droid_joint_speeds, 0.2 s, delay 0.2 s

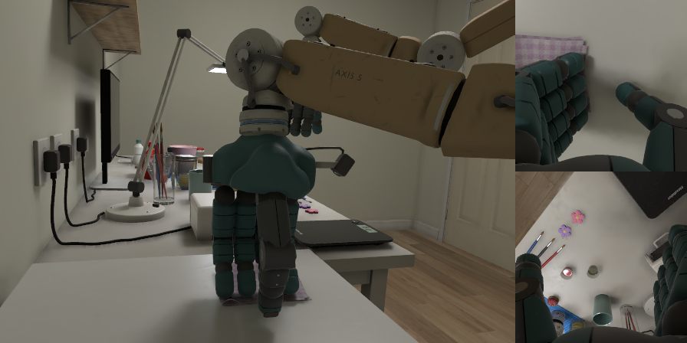R joints 53 14 59 17 -110 -82, 661 -242 251, 0 0 -100, 0 100 0, 156, tips 0 -96 181, 43 93 184, 14 93 184, -14 93 184, -43 93 184. L joints 17 16 87 10 -110 -47, 459 346 74, -11 12 -99, -65 75 16, 39, tips 0 34 181, 43 -31 184, 14 -31 184, -14 -31 184, -43 -31 184. Torso joints 627. Camera 251 748 276, 48 -87 -14, -87 -49 5

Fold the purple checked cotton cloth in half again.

[0.00, 0.00, 0.00, 0.00, 0.00, 0.00, 0.00, 0.000, 0.000, 0.000, 0.000, 0.000, 0.000, 0.000, 0.000, 0.000, 0.000, 0.000, 0.000, 0.000, 0.000, 0.000, 0.01, 0.03, 0.07, 0.05, -0.08, 0.03, 0.70, 0.000, 0.000, 0.000, 0.000, -0.005, 0.000, 0.000, -0.005, 0.000, 0.000, -0.005, 0.000, 0.000, 0.000, 0.000, 0.000]
